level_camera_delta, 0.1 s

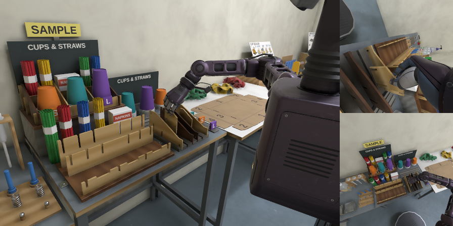R 24 341 819, -30 90 32, -56 11 -82, 1, tips 13 32 104, 18 48 106, 3 45 105, -10 41 102, -23 42 92. Base. Camera 452, 2 39 92, 100 -5 0

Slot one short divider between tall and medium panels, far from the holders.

R494446489500500500499t500508497i500494498m500499499r500499500 B500500500
